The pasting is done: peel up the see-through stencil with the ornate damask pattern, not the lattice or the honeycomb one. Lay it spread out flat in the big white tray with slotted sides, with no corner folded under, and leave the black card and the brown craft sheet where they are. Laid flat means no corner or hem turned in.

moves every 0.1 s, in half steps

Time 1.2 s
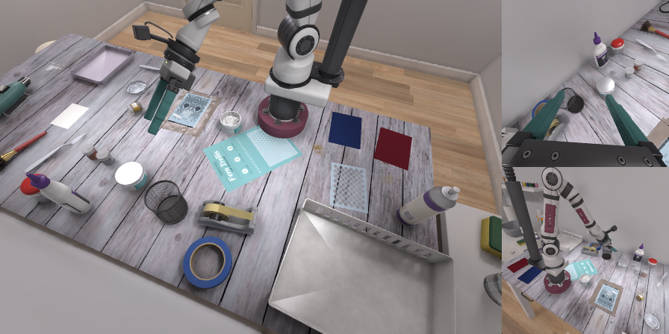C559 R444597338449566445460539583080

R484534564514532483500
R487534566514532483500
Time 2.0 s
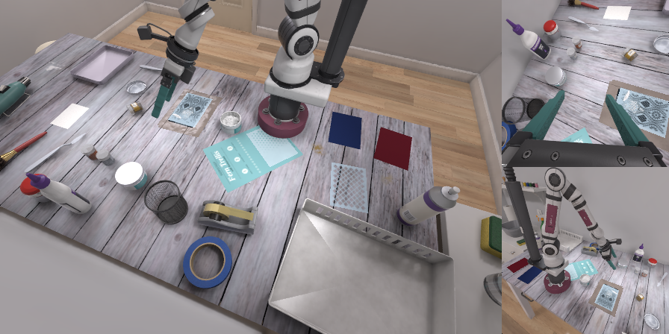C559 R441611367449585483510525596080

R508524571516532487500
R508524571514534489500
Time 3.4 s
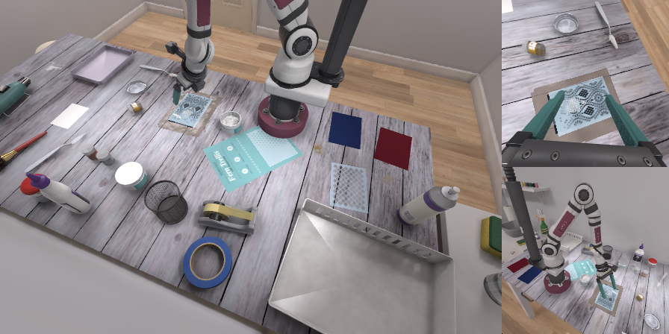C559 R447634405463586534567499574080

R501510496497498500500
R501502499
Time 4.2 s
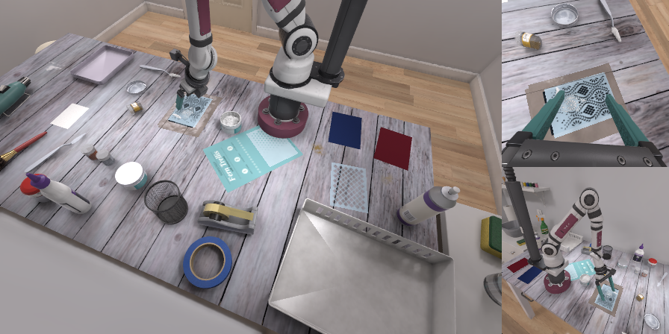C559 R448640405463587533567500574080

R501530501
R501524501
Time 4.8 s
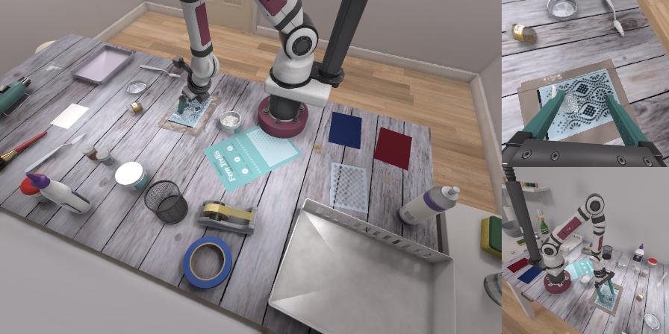C559 R448645405462586534567500574080

hold
hold
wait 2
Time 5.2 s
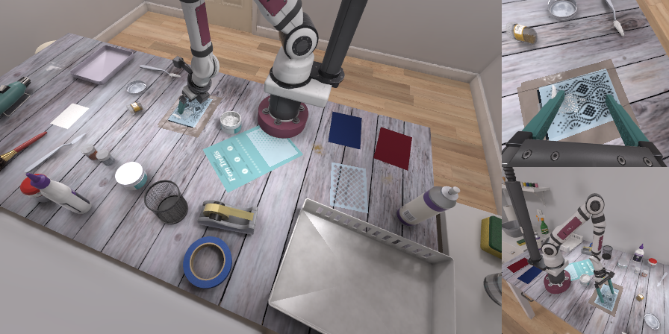C559 R448645405462586534567500574080

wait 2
R500512500499500499490
R500512500499500499490
R500512500499500499490
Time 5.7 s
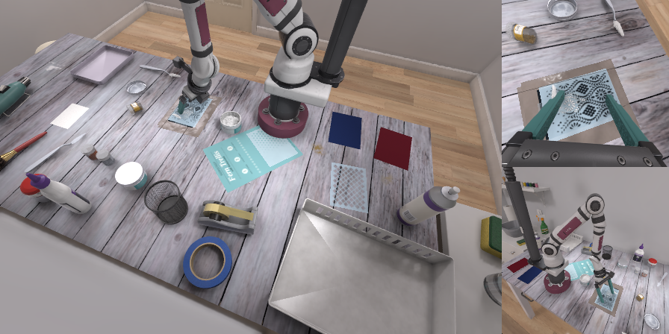C559 R448645405462586534567500574080

hold
R500512500497500497490
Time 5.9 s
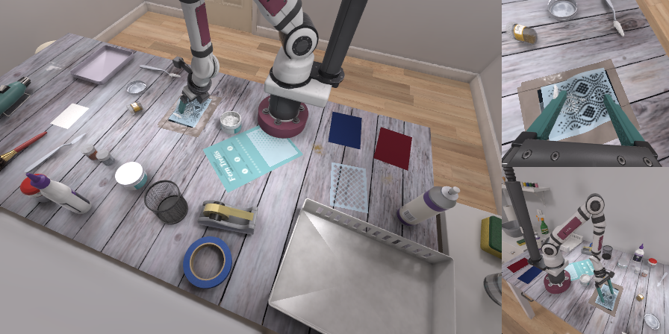C559 R448645405462586534567500574073

R500512500497500497490
R500514500499500499490
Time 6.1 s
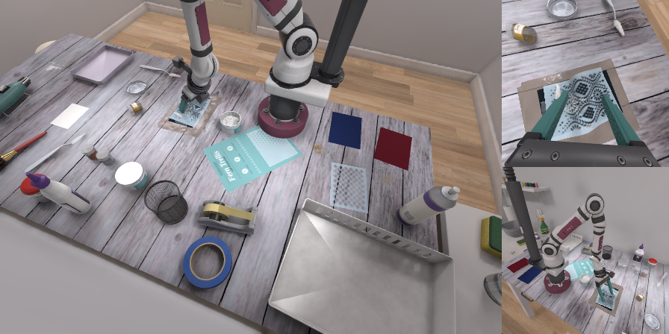C559 R448645405463586534567500574065

R500512500
hold
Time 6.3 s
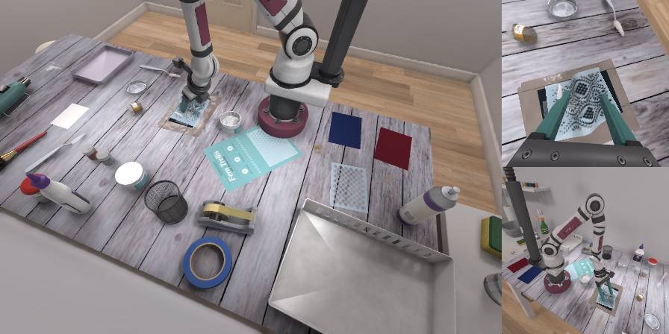C559 R448645405462586534567500574058

hold
R500512500499500499497
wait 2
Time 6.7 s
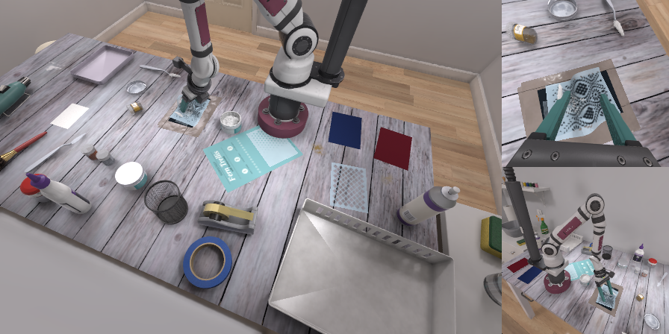C559 R448645405462586534567500574058

R501502501499500499490
R501490501
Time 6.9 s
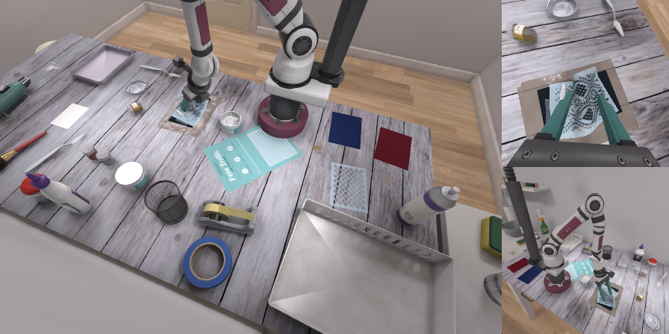C559 R448644405463586534567500574049

R500474500
R500458500
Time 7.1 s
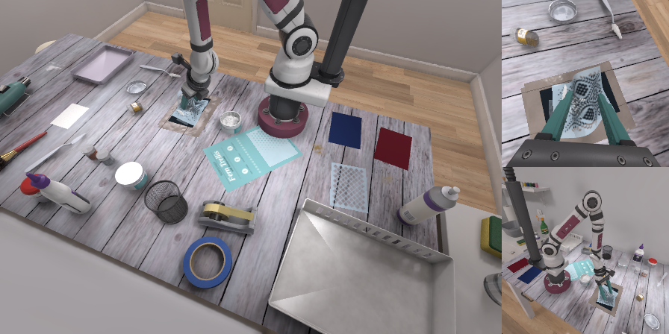C559 R448641405463586534567500574048

R500448500
R500444500
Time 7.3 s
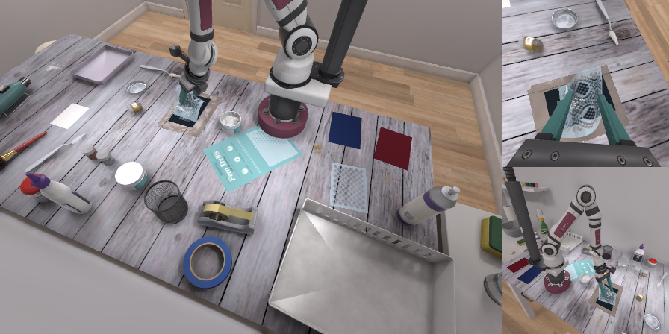C559 R448635405463586534567500574048

R499456499
R499480499
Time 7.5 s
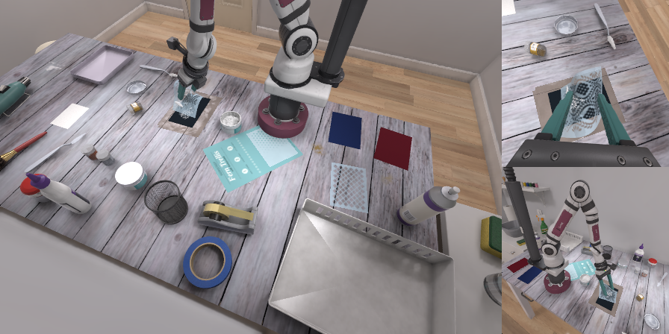C559 R448631405463586534567500574048

R499496501
hold
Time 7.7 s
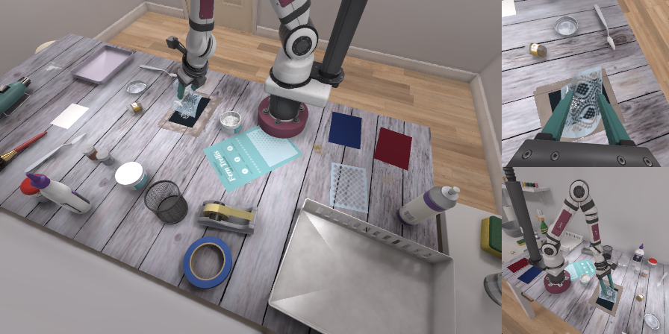C559 R448631405463586534567500574048

hold
R500486494500498500500
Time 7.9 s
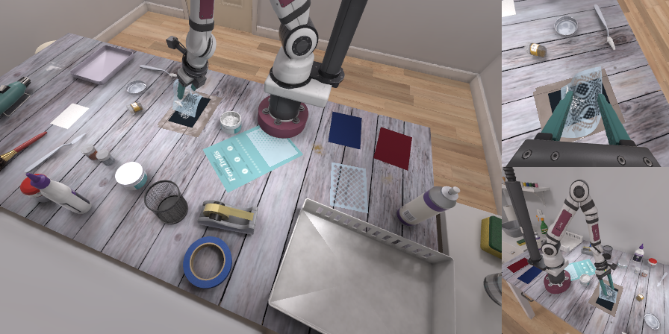C559 R448630405463586534567500574048

R500472489500494500500
R499458479500490500500
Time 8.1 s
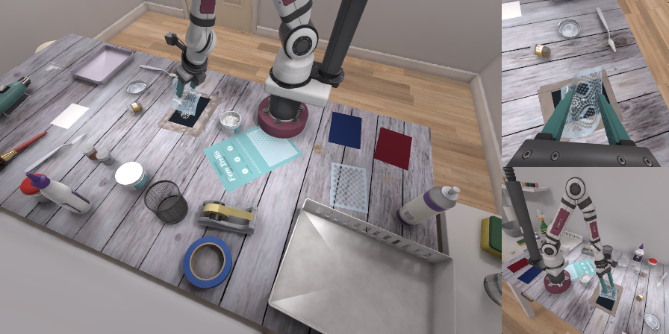C559 R448627403462586533565500576048

R497448469500486500500
R499440453500482500500
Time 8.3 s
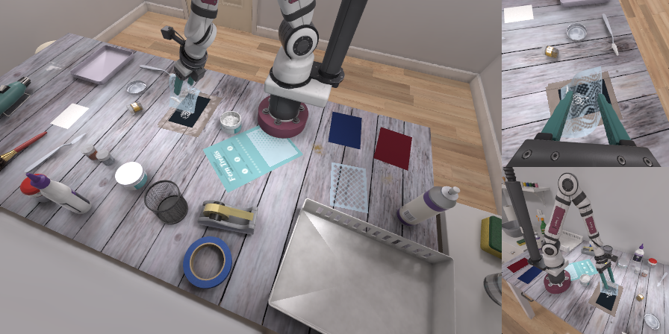C559 R448620399460586530560500580048

R502436436501476501500
R505440419501470501500
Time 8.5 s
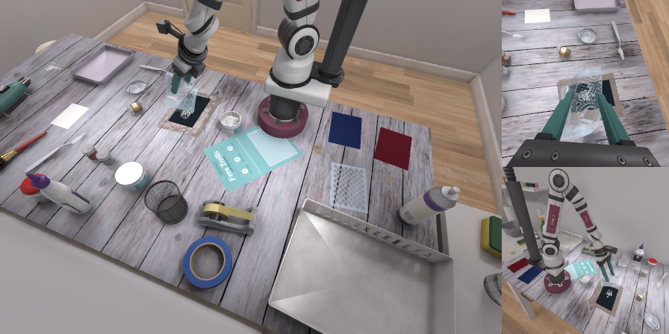C559 R449613392456586527552500585048

R508444408500466500500
R511452400500464500500
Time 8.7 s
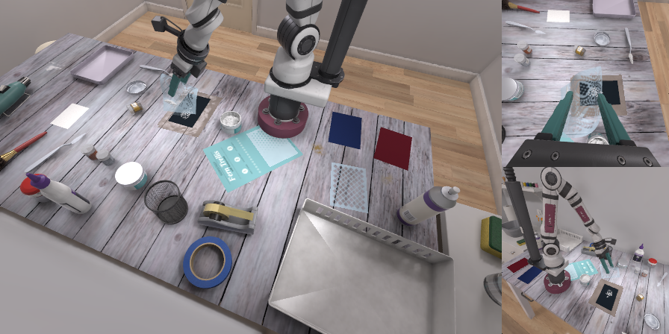C559 R450607381453586522541499591048

R516462397499462501500
R522470397497462500500
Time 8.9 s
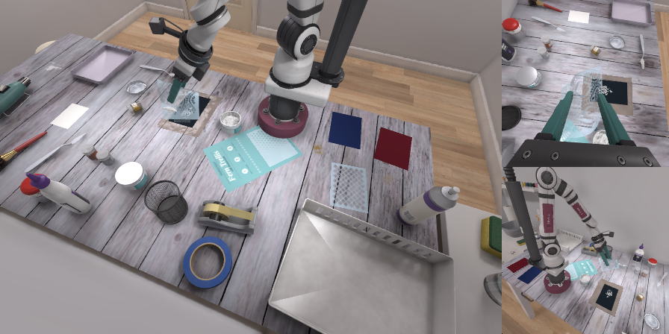C559 R452603370450585515528500596048

R525476397497462500500
R529480398499460499500
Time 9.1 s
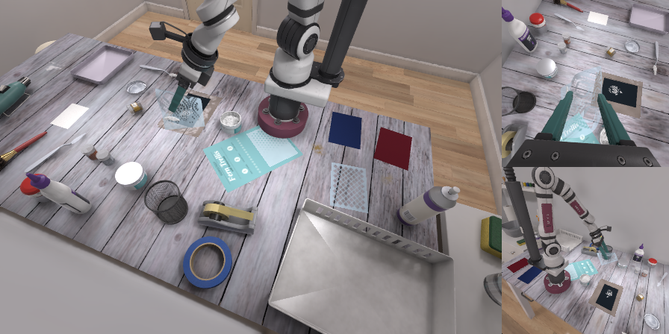C559 R455601359448585508514500599048

R533484400500460500500
R538488401499462501500
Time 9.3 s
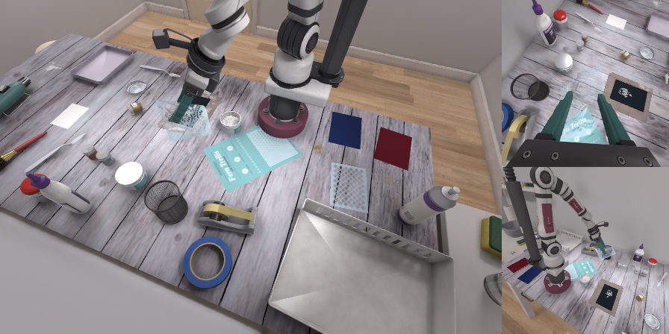C559 R459599349447585501500499600048

R540490404497462500500
R545492403497460500500
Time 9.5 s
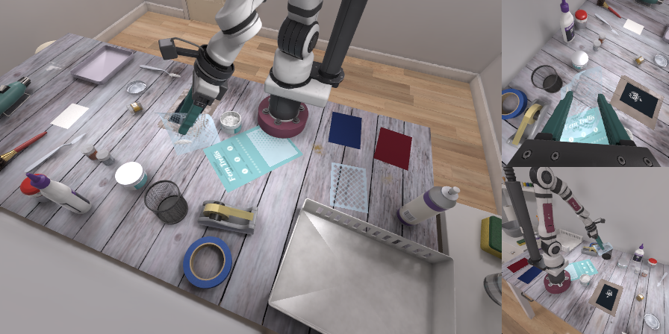C559 R463598338447585493486499599048

R549496404497460500500
R553498406499462499500
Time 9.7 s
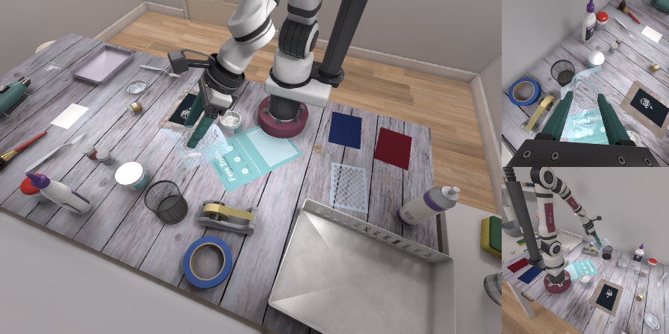C559 R469597328448584485472499596048

R559500406499462499500
R563502407497460500500
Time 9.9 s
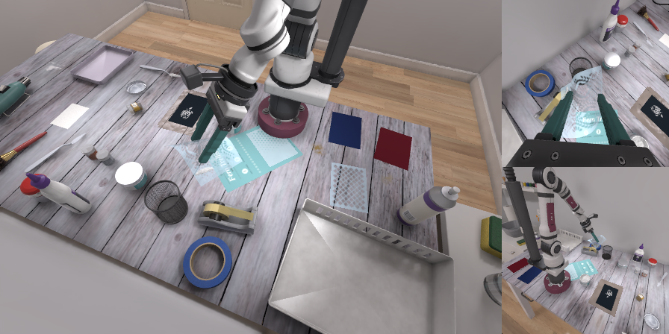C559 R476597318451584478459499591048

R567504409497460500500
R571506410497462500500
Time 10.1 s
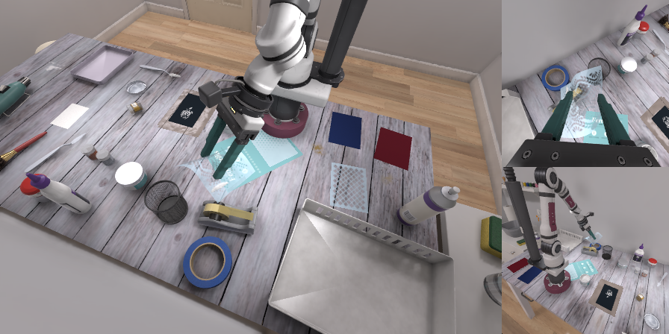C559 R483598309454584471446499584048

R576508412497462500500
R580512416499462499500
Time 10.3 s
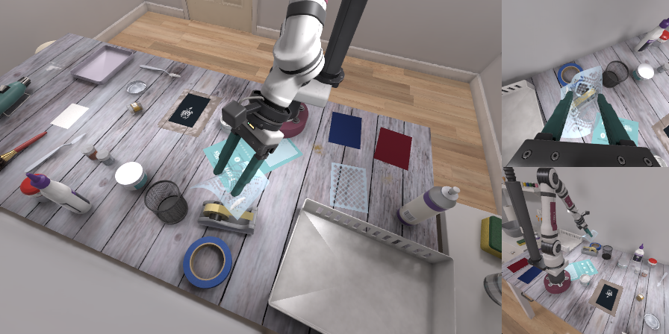C559 R491598299458584465435499576048

R584514420499462499500
R587516423497462500500
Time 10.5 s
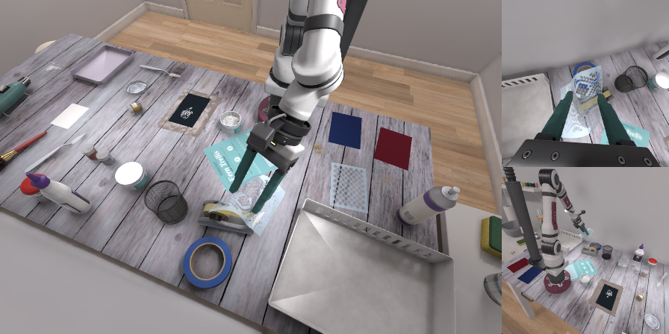C559 R501600291463584460425499566048

R590518426497464500500
R592522431497466497500
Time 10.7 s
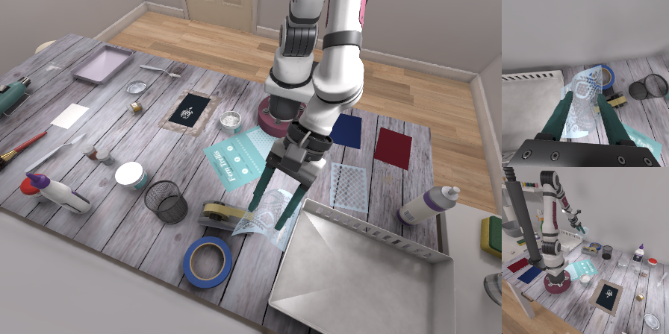C559 R511602283468583455417499556048

R594526436497466497500
R595530440497468500500
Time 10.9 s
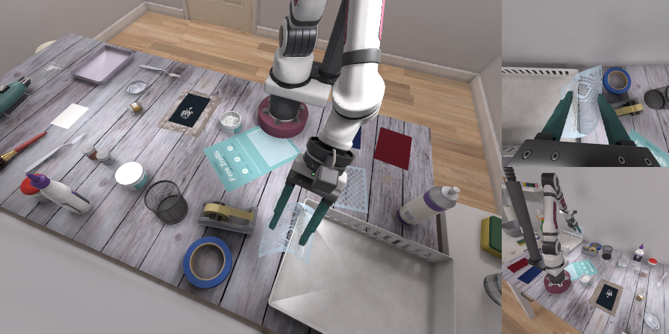C559 R521604277474583451411499546048

R597534444497468500500
R597538450499470499500
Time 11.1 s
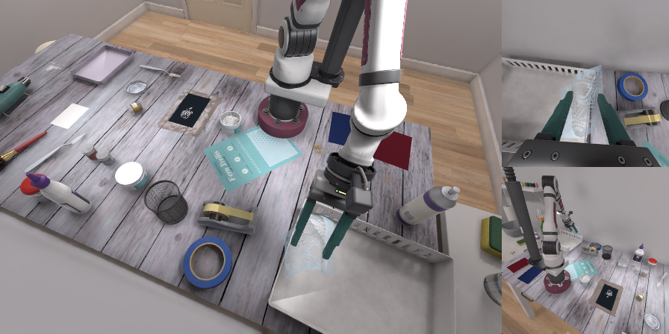C559 R531608271479583448407499536048

R595544454499472499500
R592550460499472499500
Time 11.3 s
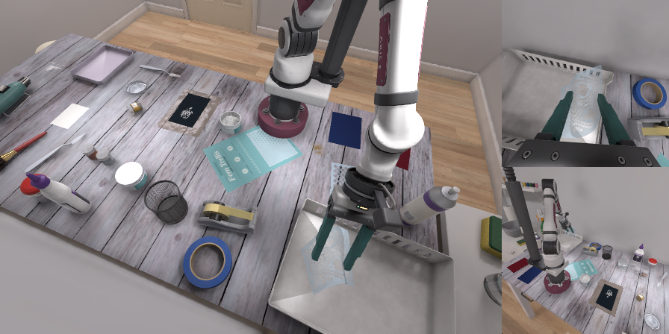C559 R541613266484583446404499527048

R588556467497476497500
R574560475497484497500
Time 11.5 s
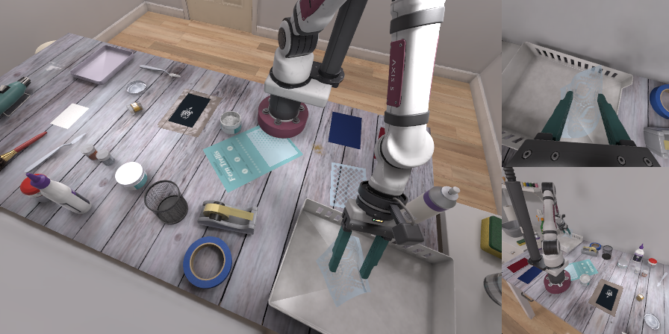C559 R550619263489582444402499519048

R560562481
R543560486
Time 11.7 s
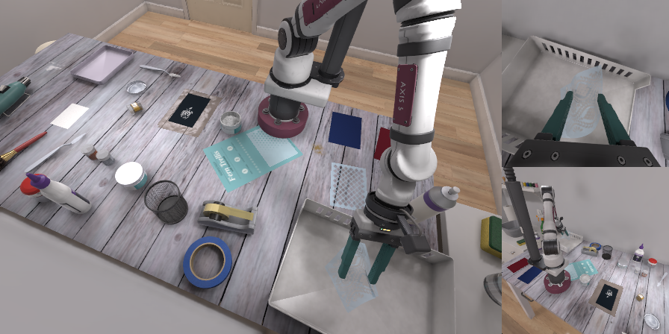C559 R556626262490582444402500518048

R530556490
R520548495
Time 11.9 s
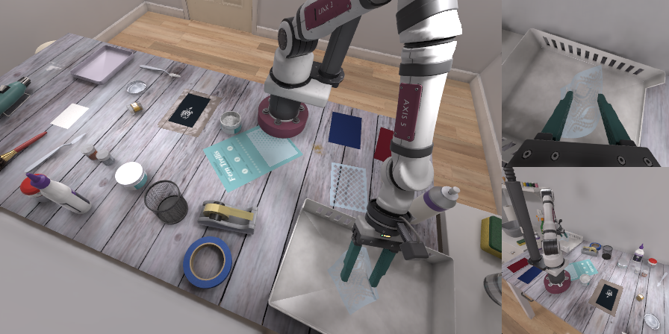C559 R559632261490582444402500518048

R513542496
R507536499
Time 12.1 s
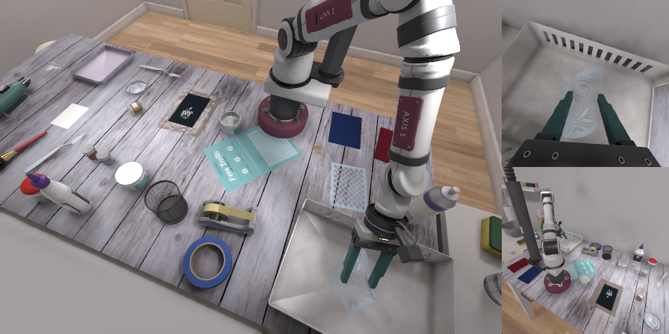C559 R560636261490582444402500518048

R504530499
R501518499
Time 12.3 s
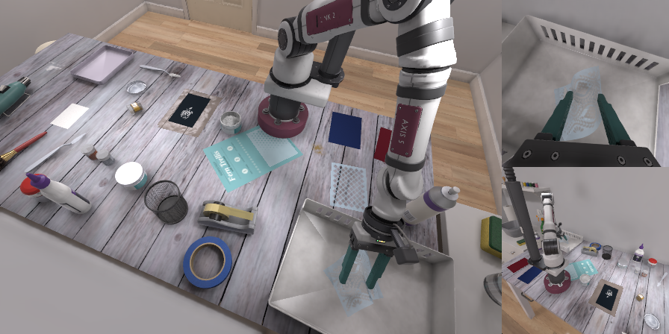C559 R560639260490582444402500517048

hold
hold
